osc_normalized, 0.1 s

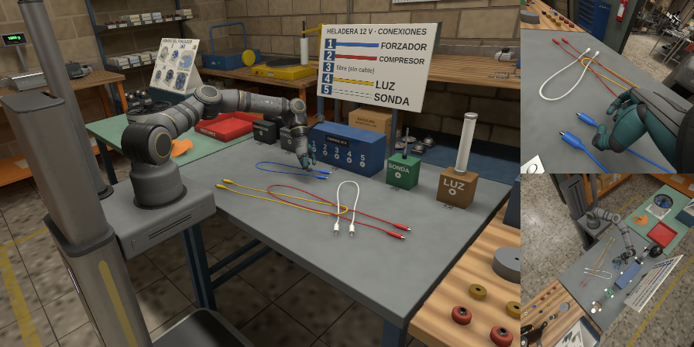R 541 -160 36, 25 -35 -90, -93 -36 -11, 12, tips 15 22 90, 14 57 91, 5 36 63. Base. Camera -281 -838 573, 58 68 -46, 73 -68 -9

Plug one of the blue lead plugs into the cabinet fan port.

[0.001, -0.002, 0.000, 0.000, 0.000, 0.000, 0.69, 0.000, 0.000, 0.000, 0.000, 0.000, 0.000, 0.000, 0.000, 0.000, 0.000, 0.000, 0.000]
